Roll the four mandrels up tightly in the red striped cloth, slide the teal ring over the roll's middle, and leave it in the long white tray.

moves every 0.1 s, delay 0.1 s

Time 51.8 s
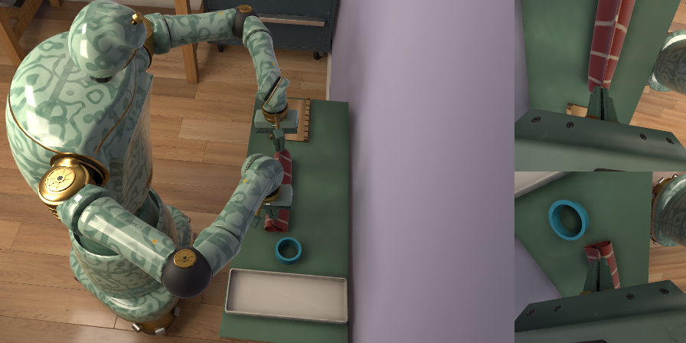C555 R508767407516598507402515513002e465701340 L512766460514598489402515513002e487716535

R491510501499500496500 L490513502500500496500
R494508500499500496500 L495511502500500495500
R496507500499500496500 L498509502500500495500
R498505500 L498506501
hold
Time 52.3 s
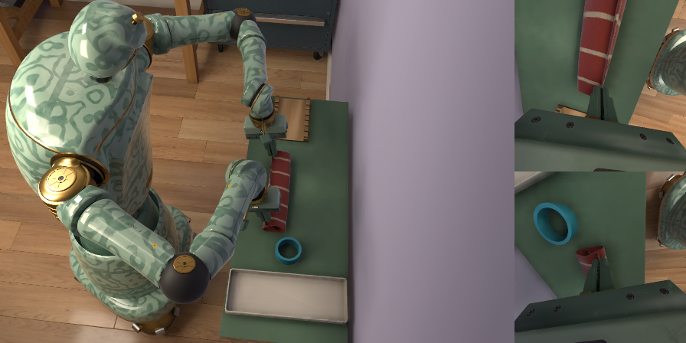C555 R504772408523597506403522513002e464704339 L508772460521597488404523513002e485720538

L500500501500500500500
hold
hold
R498501500500501499515 L498502501500500500514
R495503500500501499510 L495504501500500500510
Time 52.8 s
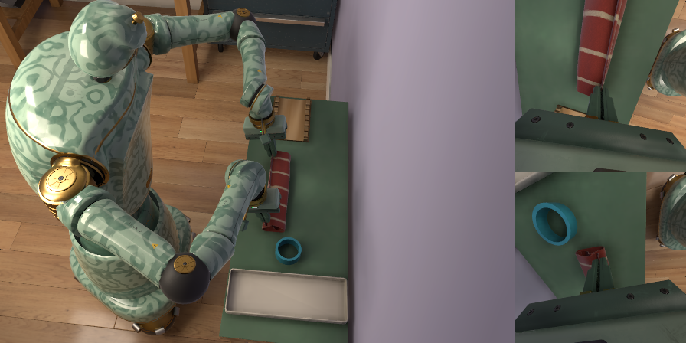C555 R504772408523597506403523513002e464704339 L508772460521597488404523513002e485721539

R490504500 L490504502
R486502501 L487501502501500499505
R486488502500499500505 L487489502
R490475500501499501519 L489475499500500501513
R499470492507499501500 L495470488500500503500
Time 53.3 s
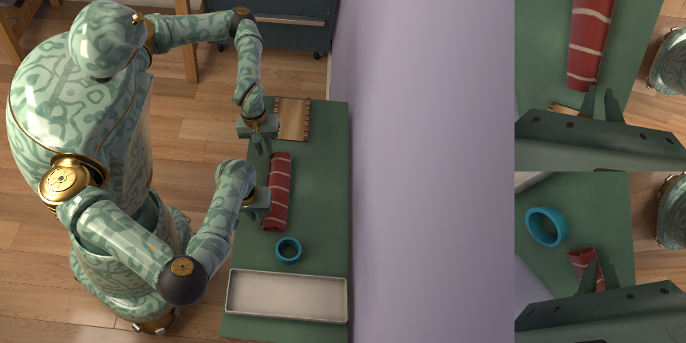C555 R498770408524597506404523513029e463704337 L503770461522597488404523513029e484720540

R508476483514499503516 L501474476501500504516
R517489473522498504500 L506487463502500506500
R522501468526497504517 L509499456502500508516
R524505465528497504500 L510505453501500508500
R525504464528498504517 L510506453501500508517
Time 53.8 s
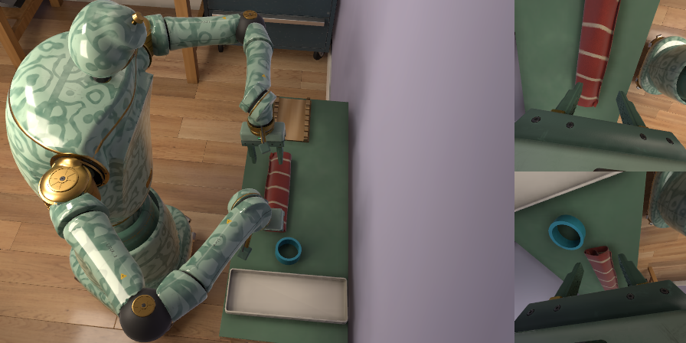C555 R505763396518590539402513515064e448707323 L505763445511599491402513514062e491712525

R525504463528498504500 L510506453501500508500
R524504466527498503503 L510505455501500507503
R516502476519498502500 L507504469500500504500
R508500488510499501500 L503502484500500502500
R502499498504500500500 L501500495
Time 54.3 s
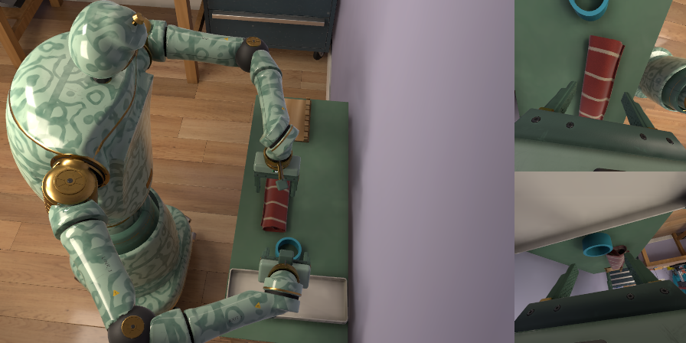C555 R517764379511565575401500514084e441719319 L509766423499600494401500514082e493713497

L500500499
hold
R500499500
R500500501 L500500500500499500503
R500508508 L501505498500498500500
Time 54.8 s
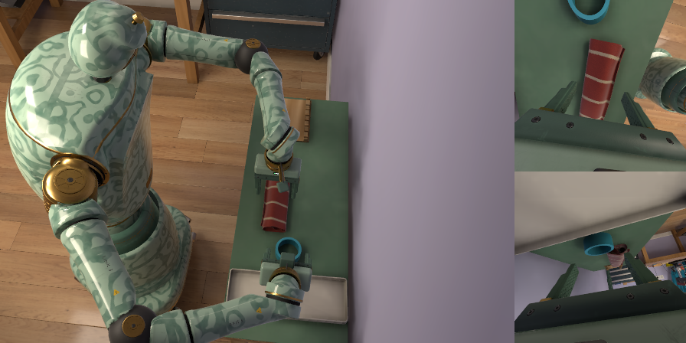C555 R517764379511564576401500514084e441719319 L509766423499600494401500514082e493713497

R500516515 L501511496500498500497
R500518516 L501515497
R500516514 L501516499500499499491
R500513512 L500515500
R500511510 L501513500499500500494
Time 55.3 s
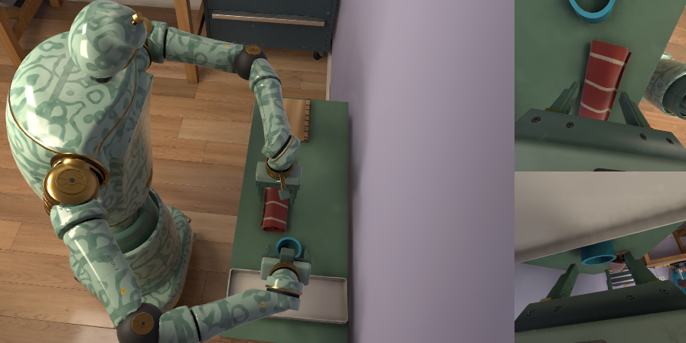C555 R517773387511564576401500514084e444724322 L510773421500600494401500511073e492718495

R501509508 L502511500
R500509508500500500488 L502509500500500500494
R500506505 L500507500
R500502501500500500487 L499505500500500500490
R499499500 L498502501
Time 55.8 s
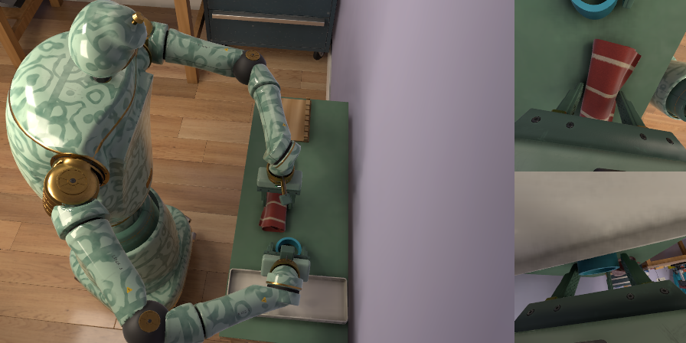C555 R518777389511564576401500514065e445726324 L511778421499600493401500511051e492721495

R499499500500500500490 L497500501500500499490
R499499500500500500490 L497500500
R499499500500500500490 L497500500
hold
hold
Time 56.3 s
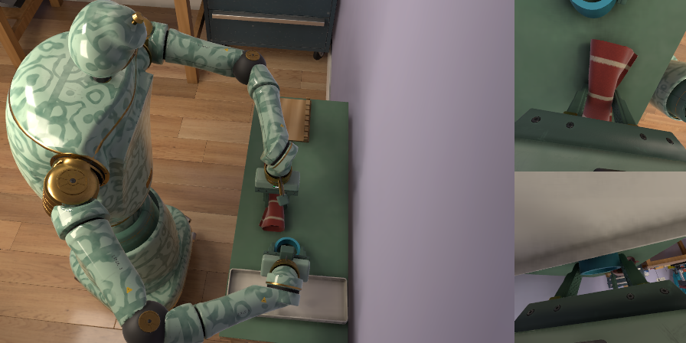C555 R518777389511564576401500514065e445726324 L510779422500600493401500511041e492721495

hold
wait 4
R500499501
hold
hold
hold
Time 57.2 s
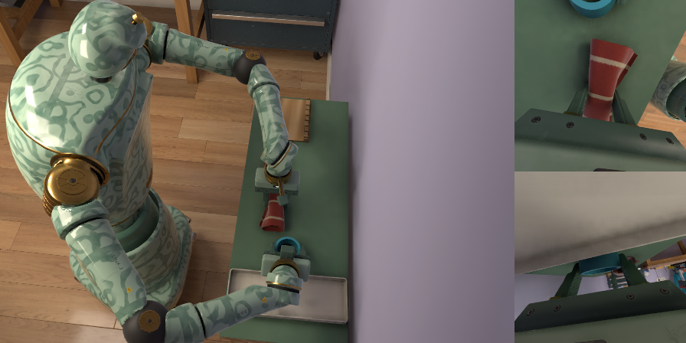C555 R518777390511564576401500514065e445726324 L510778422500600493401500511041e492721495

R499484500 L497499501500505500500
R499471500499499499500 L495499502500510500500
R497469501496494497500 L493499503500514500500
R495476504493489494500 L492500504500516500500
R493487506489484492500 L492500505500518501500e498508505
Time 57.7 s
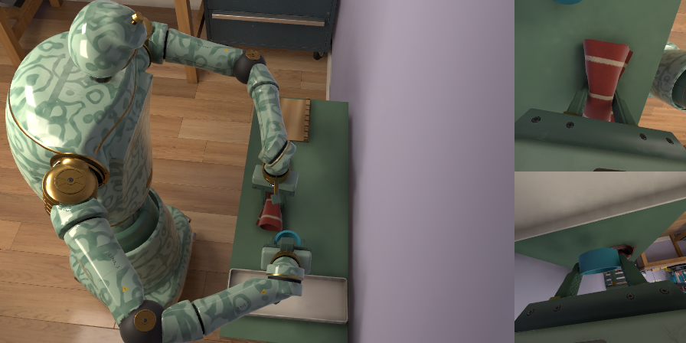C555 R517766390509567574400504508065e445722322 L508778422499600493404500527041e492722496

R491496506487482491500 L491500507500519501500
R491500505486481490500 L490500509500521500500
R491501505487481489500 L489500510500522500500
R492500505487480489500 L489499511500523500500
R492500505486481490500 L490499512500523500500
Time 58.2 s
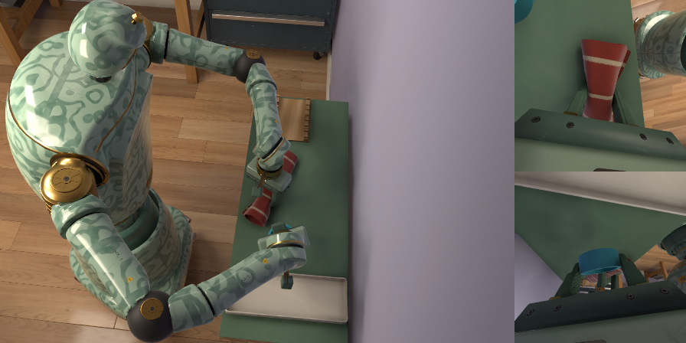C555 R512765393500583555407521468065e451713325 L502778427496600494423500564041e491726502

R492500505486481490500 L489500513500523500500
R492500505486481490500 L489500514500523500500
R493500505486481490500 L490499515500524501500
R493500505486481489500 L491499516501524501500
R493499505487481489500 L491500516501523500500
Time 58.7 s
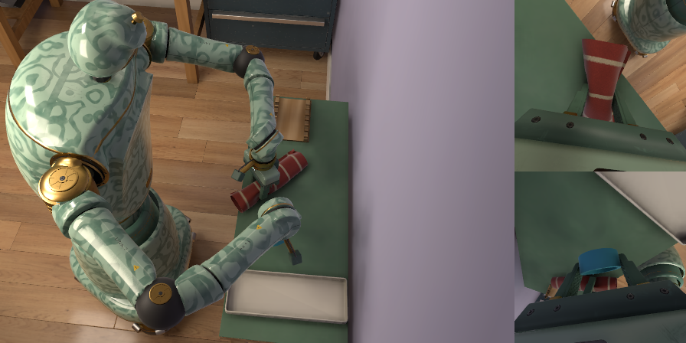C555 R509766396502595531430523433065e455707329 L497778435494600497459500591041e491728508

R493499505487481490500 L491500516500522500500
R494499505486481490500 L492500516500521500500
R494499505486481490500 L494500515500520500500
R494498505487481490500 L495499514500518500500
R494498505487481490500 L495499513500517501500
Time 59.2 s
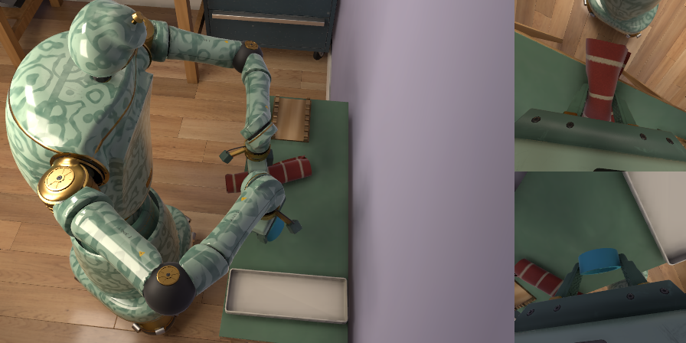C555 R506766398512599511459515410065e459701332 L494778443494600499493501600041e490729514

R494498506486481490500 L495500511501515501500
R495498506487482490500 L496500509501512500500
R497498503492489494500 L498499506500507500500e498505504
R498499501e501494502 L499499502500502500500
Re500496501
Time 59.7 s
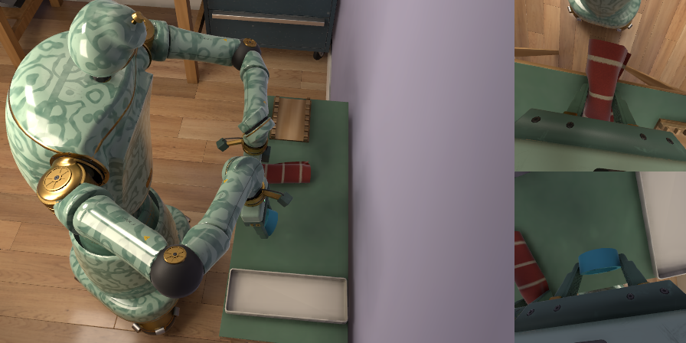C555 R504765400526597496486500401065e462694338 L492778447493600501514500599041e488731519

hold
R499500500500500500500
R500500500
L501500500
L502500500 B499500500
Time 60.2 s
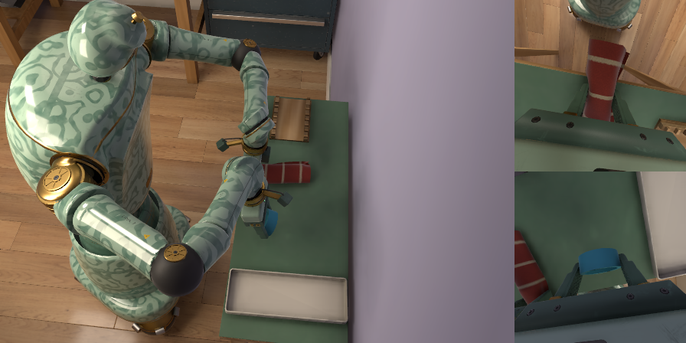C555 R504765400525597496486500401065e462693338 L492778447493600501514500599041e488731518

R499499500 L503499500 B497500500
L504499500 B494500500
L506499500 B493500500
L508500499 B492500500
L510500499 B490500500
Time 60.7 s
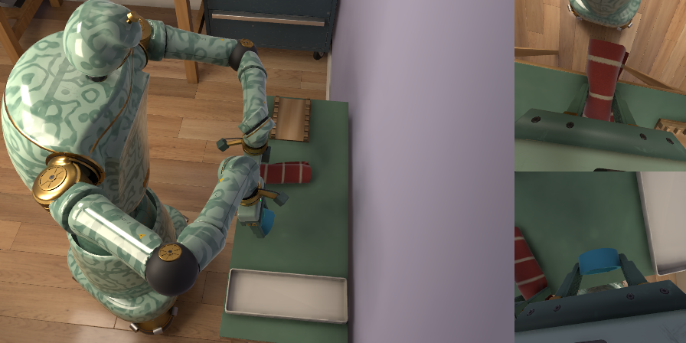C555 R501765401526597496486500401065e460693338 L493778447493600501514500599041e486731518

L511499499 B488500500
L512499499 B487500500
L513499499 B487500500
L514500498 B486500500
L515500498 B485500500
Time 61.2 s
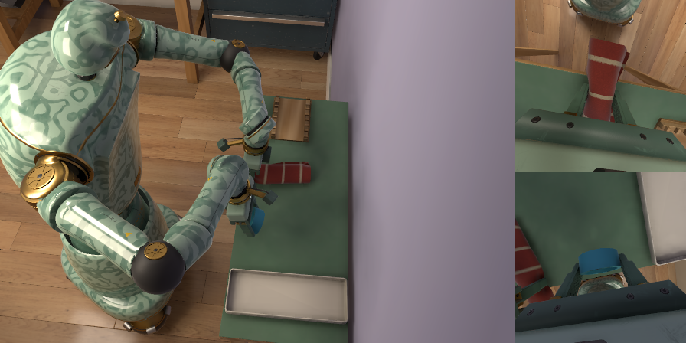C555 R494765401525597496486500401065e452693339 L493778447493600501514500599041e479731516

L515499499 B484500500
L516499499 B483500500
L516499498 B483500500
L516499498 B483500500
L516500499 B484500500
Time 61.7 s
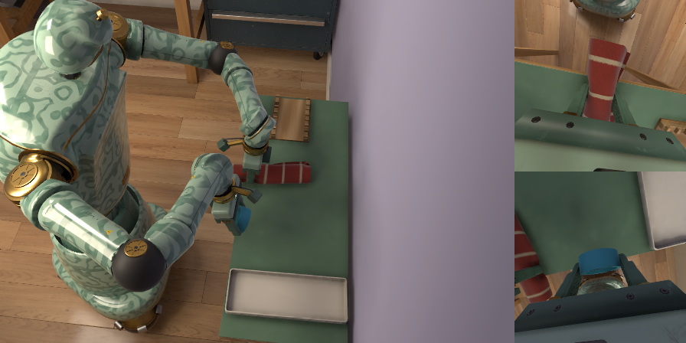C555 R485765403525597496486500401065e444693340 L493778447493600501514500599041e471730514

L515500499 B484500500
L515499499 B485500500
L514499499 B485500500
L513500498 B486500500
L512500498 B487500500
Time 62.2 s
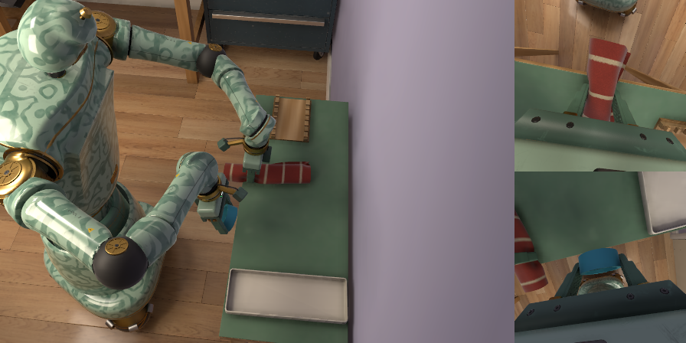C555 R477765404525597496486500401065e436693341 L493778447493600501514500599041e463730511

L511500499 B488500500
L509499499 B490500500
L508499499 B492500500
L507500500 B493500500
L505500500 B494500500
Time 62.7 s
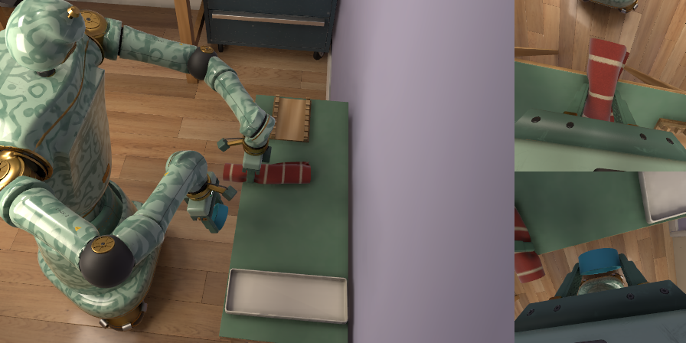C555 R472765404525597496486500401065e431693342 L493778447493600501514500599041e459729508

L503499500 B496500500
hold
hold
L500500500
hold
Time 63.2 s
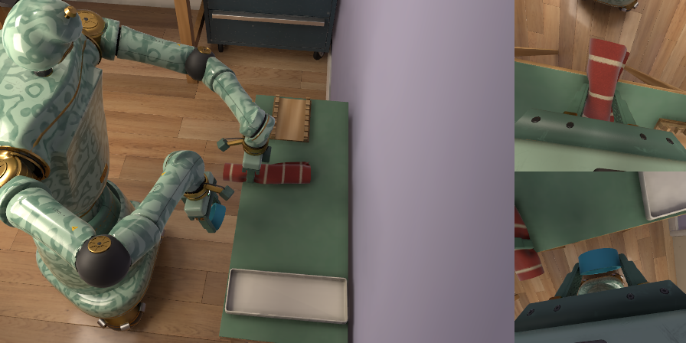C555 R471765404525597496486500401065e429693342 L493778447493600501514500599041e457729507

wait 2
R493504520500497492500
R486509541499495483500
R482511550499494480500
R482510550500493480500
R485510550500494482500
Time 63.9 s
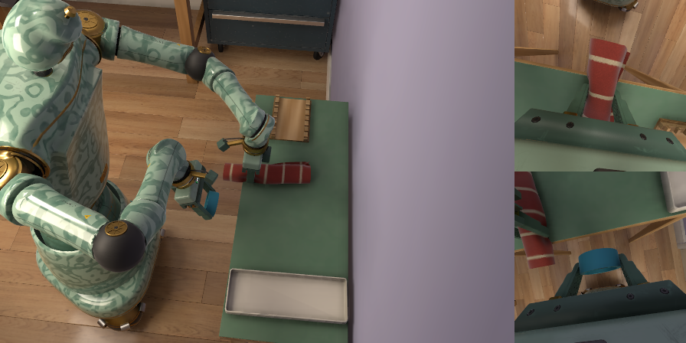C555 R467768418544590496492500400065e436694352 L493778447493600501514500599041e457729507

R488509551499495484500e521498570
R494508552499496490500e513489574
R499507550500497495500e505486567
R501505535500499498500e500490545
R501502518e499494522
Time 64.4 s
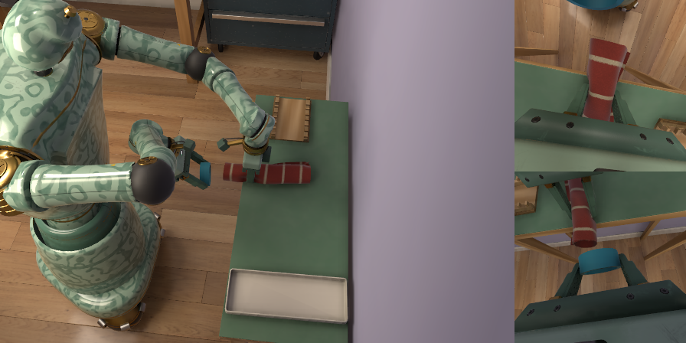C555 R463774445564577500500500400065e445692387 L493778447493600501514500599041e457729507

R500499506e499497507
R500499501e500499500
Re500499499
hold
hold
R506506498500495500500
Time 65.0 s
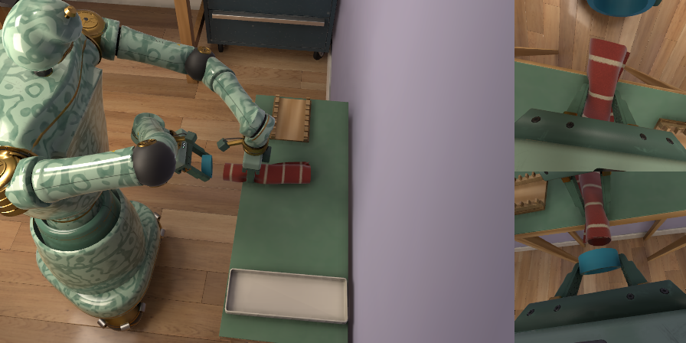C555 R463774450564577500500500400065e445691393 L493778447493600501514500599041e457729507

R513512496500490500500
R516512495501489500500
R515508496501490500500
R514503498500492500500
R514500501500494500500
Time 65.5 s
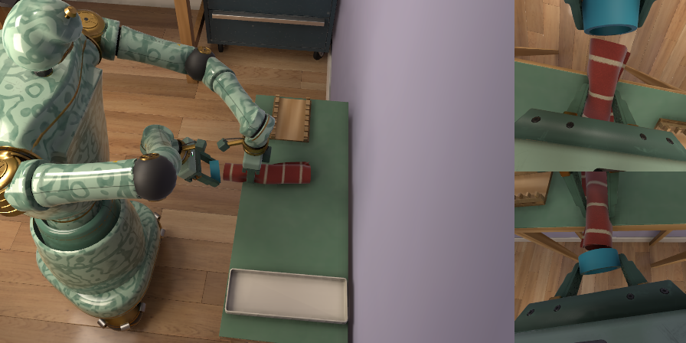C555 R469779448564577509515500401065e445694386 L493778447493600501514500599041e457729507

R509499505500500500500
R503499509500504500500
R500499508500504500500
R500499505500503500500
hold
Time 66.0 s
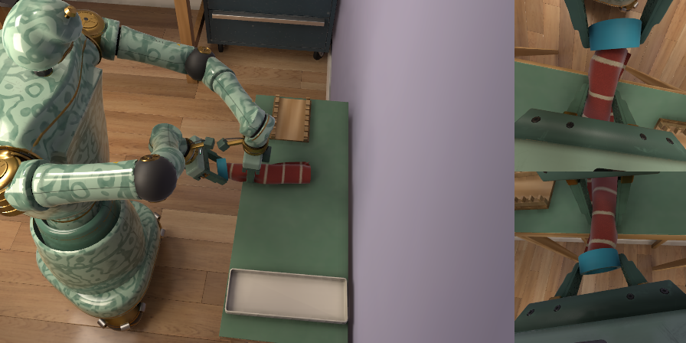C555 R474779451563577509515500401065e446695388 L493778447493600501514500599041e457729507

hold
hold
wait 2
R498500499
hold
hold
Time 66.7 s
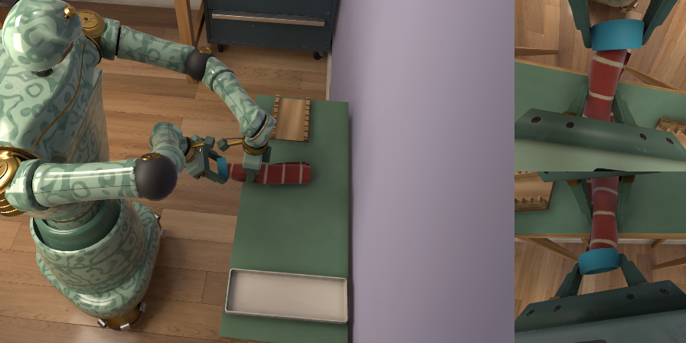C555 R473779451563577509514500401065e446695388 L493778447493600501514500599041e457729507

hold
R502499503500507500500
R504499505500514499500
R505500505500517499500
R505499503500517500500
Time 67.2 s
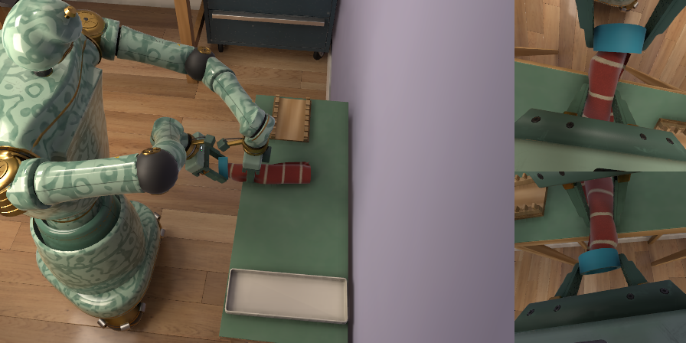C555 R475779452564577501501500400065e446695392 L493778447493600501514500599041e457729507

R505498499500513500500
R505497496500508500500
R504497492
R504496490500498499500
R505497491500493499500
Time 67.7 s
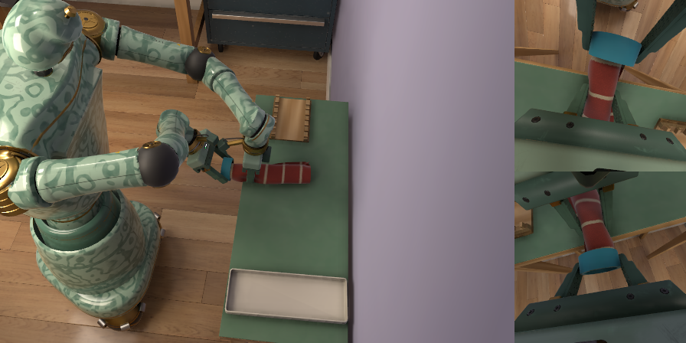C555 R477778450563577490484500401065e446696396 L493778447493600501514500599041e457729507

R508497494500490500500
R512498497500491501500
R514498498500493500500
R510498499500495500500
R505498500
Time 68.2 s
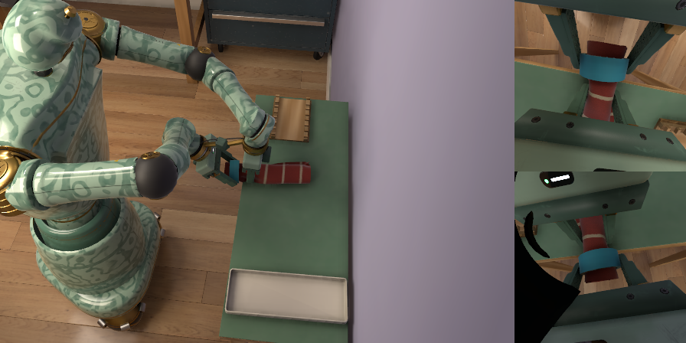C555 R483777448564577499499500400065e446695389 L493778447493600501514500599041e457729507

hold
hold
hold
L499499500500500500523
hold
hold
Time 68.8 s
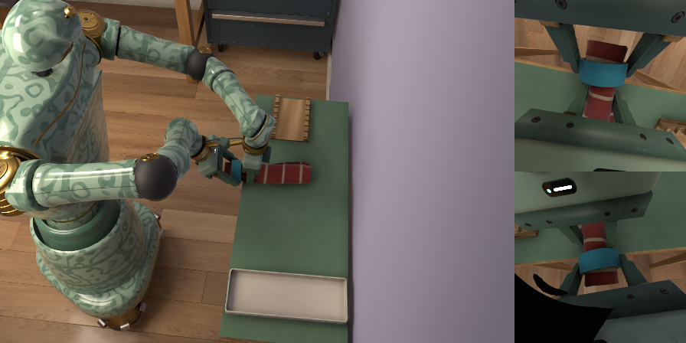C555 R484777448564577500500500400065e446695388 L493778447493600501514500599041e457729507

hold
L504495500500496499515
L512488500500489497500
L524486501500488494504
L537491501500493490500
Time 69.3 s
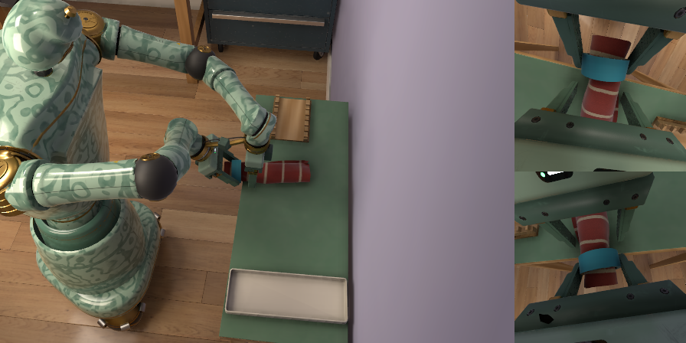C555 R484777448564577500500500400065e446695388 L497775447496600500504500600083e458726506

L542498501500498488496
L538504500500500488500
L527507500500500491489
L513509500500500495500
L503509500500501497489
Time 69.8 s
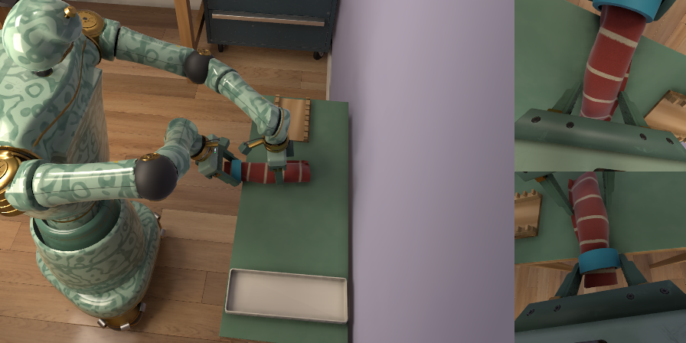C555 R484777448564577500500500400065e446695388 L515776447513599500499500600068e458726500

L500507500
L499504500
hold
hold
hold
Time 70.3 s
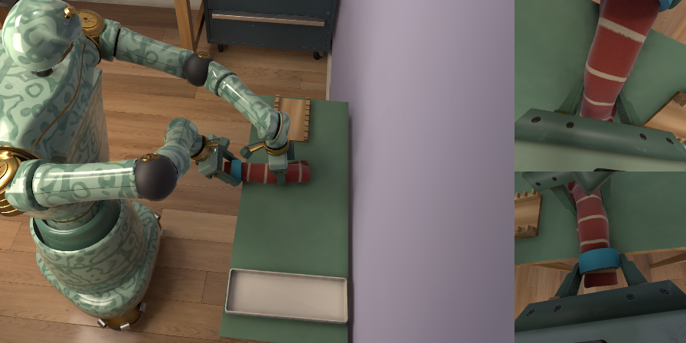C555 R484777448564577500500500400065e446695388 L515779447514599500500500600057e457727500

L500500500500500500490
L500500500500500500490
L499500500500499500490
hold
L500500500500500500503
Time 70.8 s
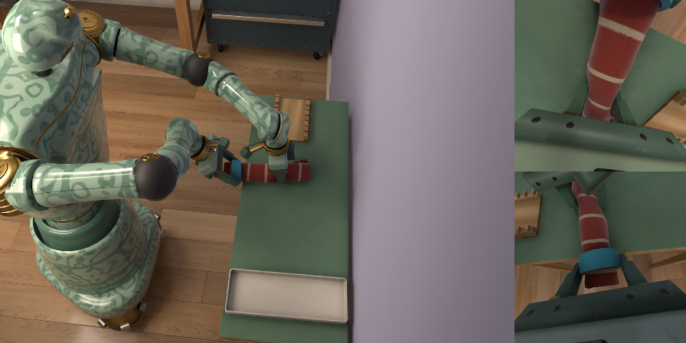C555 R484777448564577500500500400065e446695388 L515779447514599500499500600042e457727500

hold
L500499500500500500490
hold
L499500500
hold
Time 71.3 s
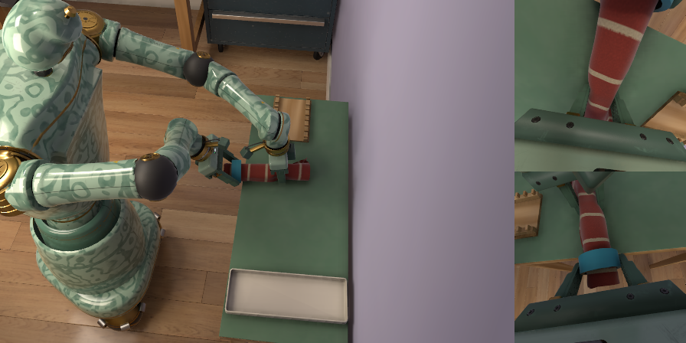C555 R484777448564577500500500400065e446695388 L515779447514599500500500600036e457727500

hold
hold
R500499500500501500500 L498500499500501502500
R500498500500502500500 L495499498500503503500
R499498500500503500500 L493499497500503503500
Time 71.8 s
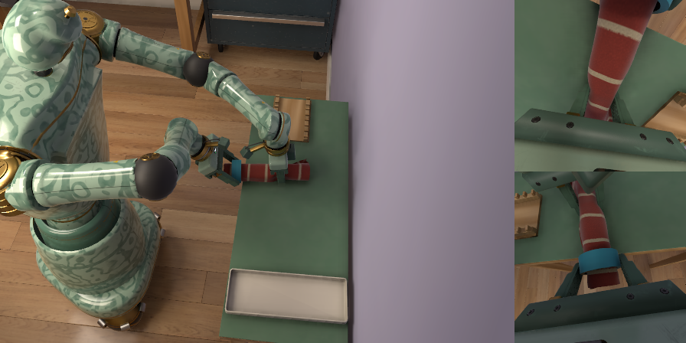C555 R484777448564577499499500400065e446695388 L515779447512599500501500600036e457727499

R499498500500503499500 L491499497500503504500
R499498500500503499500 L489499497500503504500
R500498500500503500500 L488499497500503503500
R500499501500503500500 L487499498500503503500
R500499500 L486499499500502504500
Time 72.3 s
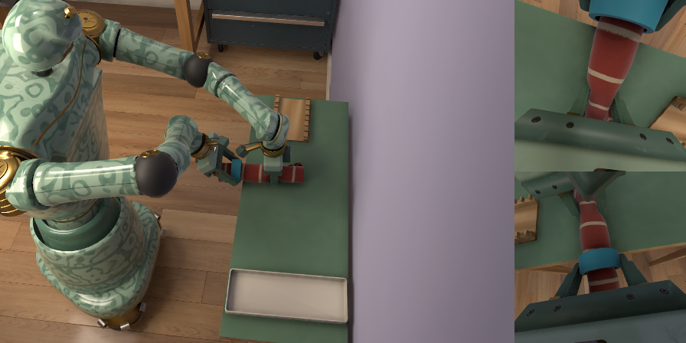C555 R484776448564577496493500400065e446694390 L509779446507600500507500600036e457727499

R499499500500502500500 L486499499500502504500
R499498500 L485499500500502504500
L484499501500501504500
L483499501500500504500
R499498500 L482499501501500504500
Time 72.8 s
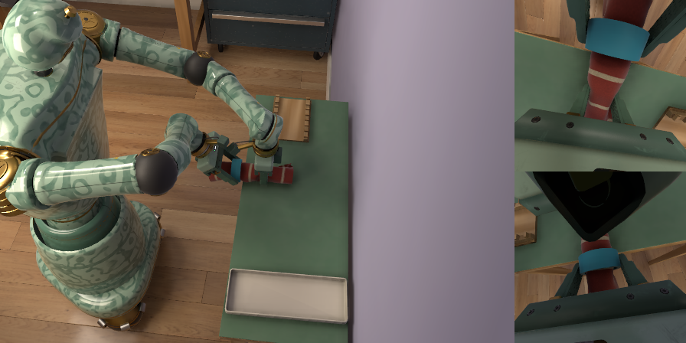C555 R484776448564577494491500400065e446694391 L502779446500600500510500600036e457729502

L481499501501500504500
L481499501500500504500
L482499502500500504500
L488499501
R500498500
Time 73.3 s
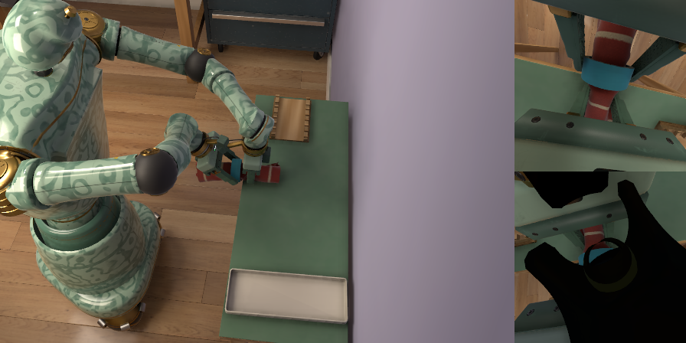C555 R484776448564577495491500400065e446694390 L492779447494600500510500600035e457730507

hold
hold
hold
hold
R499499500
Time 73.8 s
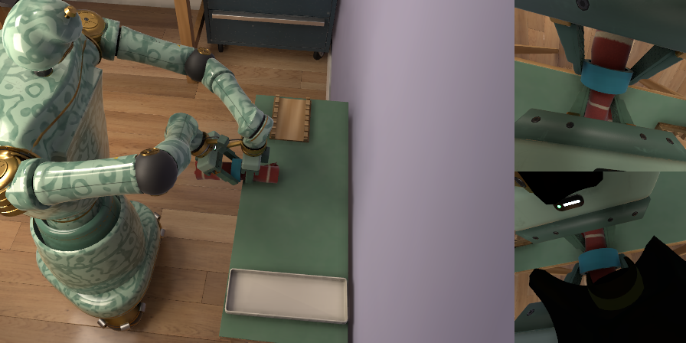C555 R484776448564577495491500400065e446694390 L492779447493600501510500600035e457730507

hold
hold
hold
hold
hold
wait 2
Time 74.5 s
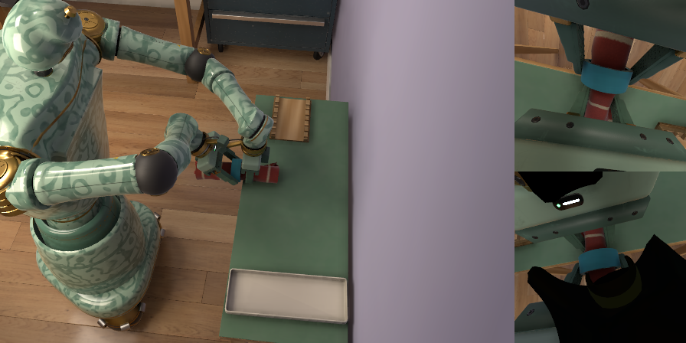C555 R484776448564577495491500400065e446694390 L492779446493600501510500600035e457730507

hold
hold
hold
hold
hold
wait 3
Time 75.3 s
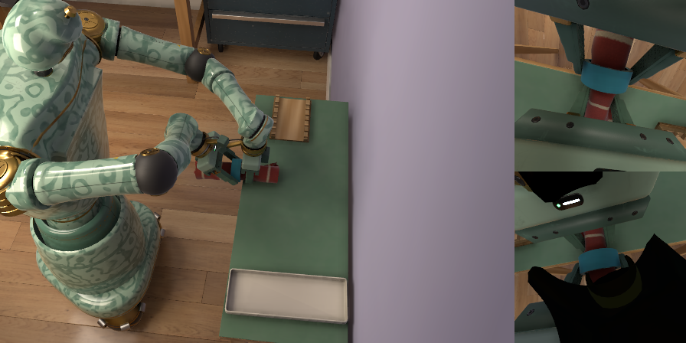C555 R484776448564577495491500400065e446694390 L492779447493600501510500600035e457730507

hold
hold
hold
hold
hold
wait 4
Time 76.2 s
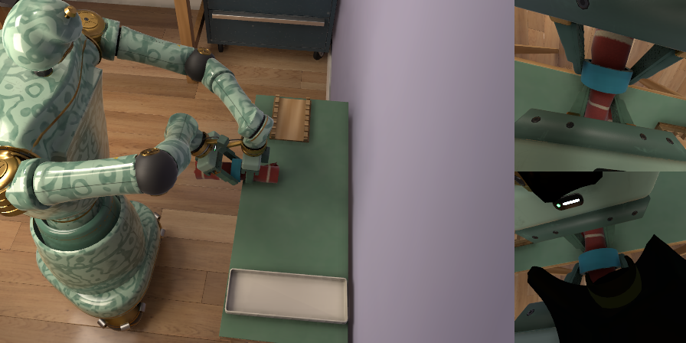C555 R484776448564577495491500400065e446694390 L492779447493600501510500600035e457730507

hold
hold
hold
hold
hold
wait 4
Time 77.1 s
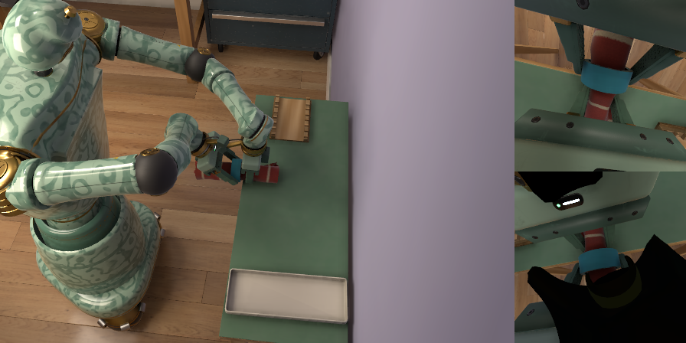C555 R484776448564577495491500400065e446694390 L492779446493600501510500600035e457730507

hold
hold
hold
hold
hold
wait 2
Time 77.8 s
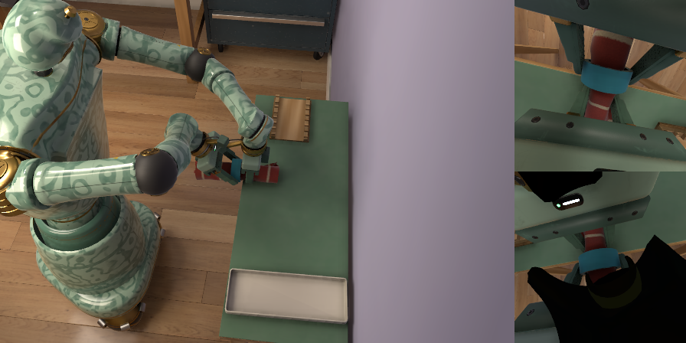C555 R484776448564577495491500400065e446694390 L492779446493600501510500600035e457730507

hold
hold
hold
hold
hold
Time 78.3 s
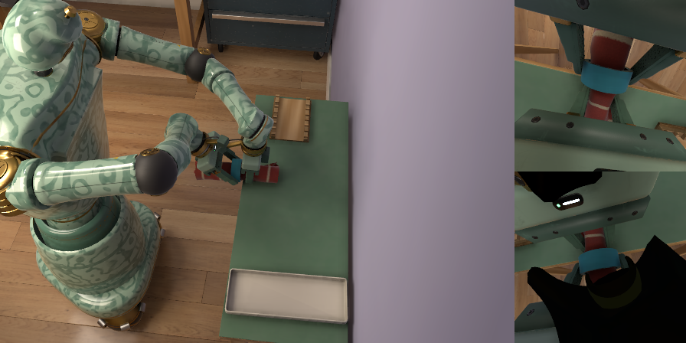C555 R484776448564577495491500400065e446694390 L492779446493600501510500600035e457730507

hold
hold
hold
hold
hold
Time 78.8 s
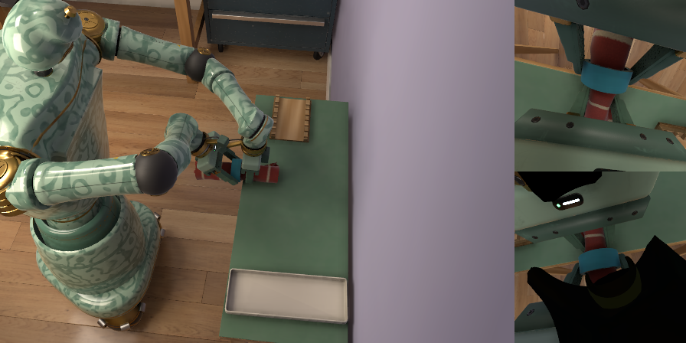C555 R484776448564577495491500400065e446694390 L492779446493600501510500600035e457730507

hold
hold
hold
hold
hold
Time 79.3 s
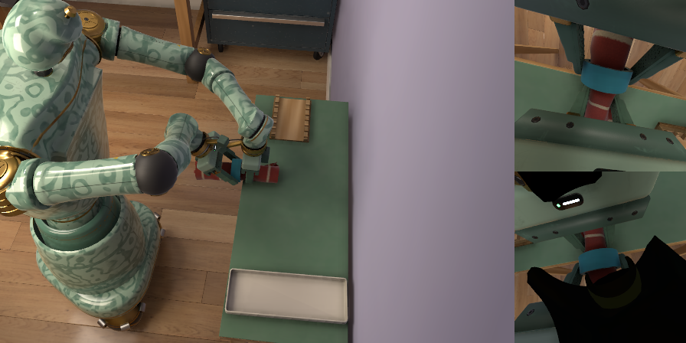C555 R484776448564577495491500400065e446694390 L492779446493600501510500600035e457730507

hold
hold
hold
hold
hold
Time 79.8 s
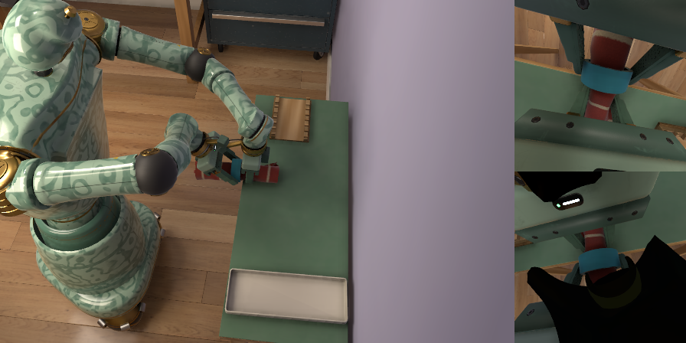C555 R484776448564577495491500400065e446694390 L492779446493600501510500600035e457730507

hold
hold
hold
hold
hold
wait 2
